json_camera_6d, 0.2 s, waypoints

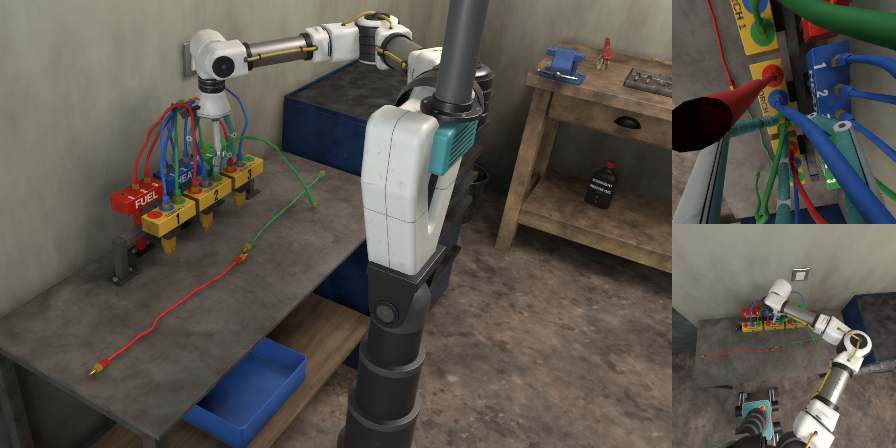R -293 -135 1588, -7 83 55, -32 -54 78, 21, tips 0 -16 200, 16 9 200, -14 8 199. Base. Camera 929, 8 -84 -53
{"arm": {"position": [-0.293, -0.135, 1.588], "rotation": [-0.946, 0.118, -0.302, -0.316, -0.543, 0.778], "gripper": 0.021, "thumb": [0.000, -0.016, 0.200], "index": [0.016, 0.009, 0.200], "middle": [-0.014, 0.008, 0.199]}, "base": [0.000, 0.000, 0.000]}

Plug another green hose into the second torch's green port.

{"arm": {"position": [-0.293, -0.137, 1.587], "rotation": [-0.939, 0.109, -0.326, -0.333, -0.528, 0.781], "gripper": 0.018, "thumb": [0.000, -0.013, 0.200], "index": [0.013, 0.008, 0.200], "middle": [-0.012, 0.007, 0.200]}, "base": [0.000, 0.000, 0.000]}
